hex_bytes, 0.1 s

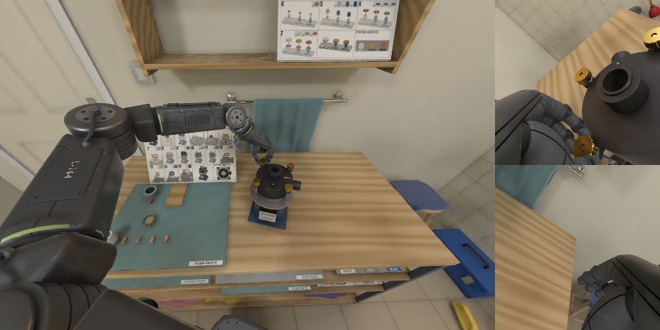R 477 233 145, 0 100 0, 31 0 95, 81, tips 13 -10 103, 18 89 104, 3 90 105, -11 90 102, -24 88 86. L 52 391 458, 0 100 1, -98 0 -18, 14, tips 18 -26 104, 21 -55 105, 4 -51 104, -8 -34 48, -18 -34 43. Base. Head 18 42. Camera 615, 0 67 74, 100 0 0

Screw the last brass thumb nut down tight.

80080080080080080000080080080080080080080080080080080080080080080080080080080180083CFE17FF7E97ED7FF80F7FA8018137FD800800800800800800800800800800800
